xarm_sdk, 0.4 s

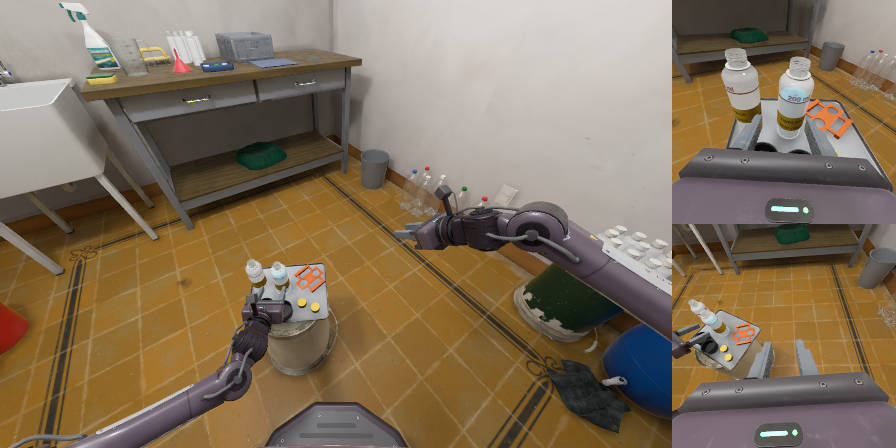R 564 -186 711, 61 47 -64, 61 -79 0, 32. L 512 210 480, 92 1 -39, 1 -100 0, 61. Base. Camera 135 -1 1150, 72 0 -69, 0 -100 0
right.set_servo_cartesian([563.7, -186.3, 711.1, 179.9, -50.2, 37.6])
right.set_gripper_position(250)
left.set_servo_cartesian([512.0, 209.6, 479.9, -179.5, -66.8, -0.1])
left.set_gripper_position(475)
base.move(0.0, 0.0, 0.0)

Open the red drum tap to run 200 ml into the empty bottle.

right.set_servo_cartesian([564.1, -185.6, 710.9, 179.9, -50.2, 37.5])
left.set_servo_cartesian([513.7, 275.5, 472.0, -179.8, -67.0, 0.1])
base.move(-0.1, 0.0, 0.0)
